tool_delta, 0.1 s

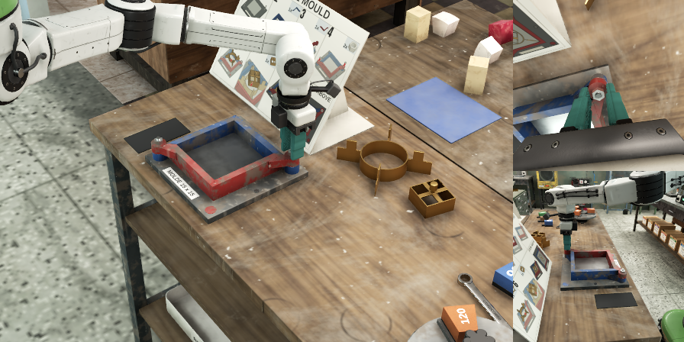R 65 1090 1409, 0 100 0, 52 1 -86, 26. Base. Camera 1164, -1 63 77, 100 1 0

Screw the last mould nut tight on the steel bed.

R500500500500500455500
